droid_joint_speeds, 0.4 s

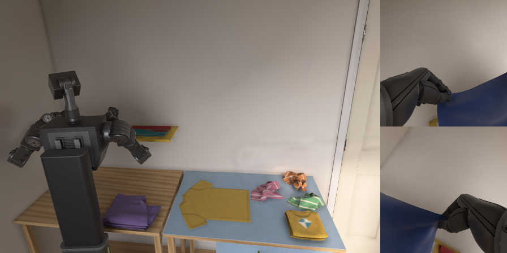R joints 37 13 -39 130 -14 -81 52, 536 -25 1337, 70 27 -66, 71 -12 70, 0, tips 9 35 105, 15 41 105, 3 40 106, -11 38 102, -24 40 92. L joints 26 46 -7 108 87 -39 1, 575 215 1335, 42 -72 -56, -71 12 -69, 0, tips 13 -34 106, 20 -41 105, 6 -40 106, -8 -36 47, -18 -35 43. Torso joints 940. Base. Camera -1212 -596 1906, 93 2 -36, 1 -100 -5

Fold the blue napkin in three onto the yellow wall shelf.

[0.17, -0.03, 0.10, -0.15, 0.14, 0.04, -0.06, 1.00, 0.000, 0.000, 0.000, 0.000, 0.000, 0.000, 0.000, 0.000, 0.000, 0.000, 0.000, 0.000, 0.000, 0.000, 0.000, 0.29, -0.09, -0.12, -0.19, -0.03, -0.06, 0.00, 1.00, 0.000, 0.000, 0.000, 0.000, 0.000, 0.000, 0.000, 0.000, 0.000, 0.000, 0.000, 0.000, 0.000, 0.000, 0.000, 0.000, 0.000, 0.000, 0.000]
